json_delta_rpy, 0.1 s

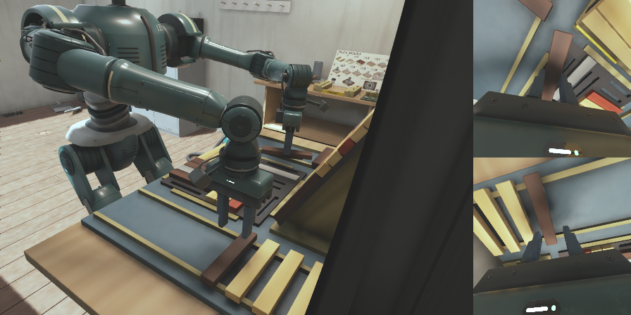R 605 -243 83, -1 1 -100, -100 1 1, 42. L 541 142 90, 0 0 -100, 37 -93 0, 27. Base. Camera 827 -626 436, -46 77 -43, 84 54 6

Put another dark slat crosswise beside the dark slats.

{"right": {"position": {"x": 2.6, "y": -5.9, "z": -1.4}}, "left": {"position": {"x": -1.2, "y": -8.1, "z": -3.5}, "rotation": {"roll": 0.2, "pitch": 0.0, "yaw": -4.0}, "grip": 0.17}}
